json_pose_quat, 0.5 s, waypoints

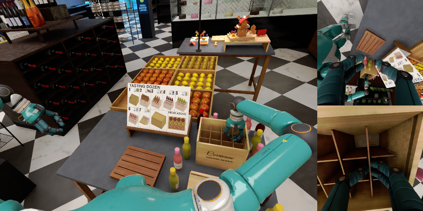R 417 -520 171, -4 -4 -100, -42 -90 5, 0, tips 0 -8 145, 12 6 146, -12 6 146. L 435 316 427, 1 -49 -87, 100 1 1, 26, tips 0 22 146, 12 -21 147, -12 -21 147. Base. Camera -132 -125 902, 79 -2 -61, -11 -99 -11
{"right": {"position": [0.417, -0.520, 0.171], "rotation": [0.024, 0.976, -0.218, -0.014], "gripper": 0.000, "thumb": [0.000, -0.008, 0.145], "index": [0.012, 0.006, 0.146], "middle": [-0.012, 0.006, 0.146]}, "left": {"position": [0.435, 0.316, 0.427], "rotation": [0.184, 0.681, 0.686, -0.177], "gripper": 0.026, "thumb": [0.000, 0.022, 0.146], "index": [0.012, -0.021, 0.147], "middle": [-0.012, -0.021, 0.147]}, "base": [0.000, 0.000, 0.000]}

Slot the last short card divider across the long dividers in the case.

{"right": {"position": [0.417, -0.520, 0.167], "gripper": 0.003, "thumb": [0.000, -0.012, 0.145], "index": [0.012, 0.010, 0.146], "middle": [-0.012, 0.011, 0.146]}, "left": {"gripper": 0.027}}
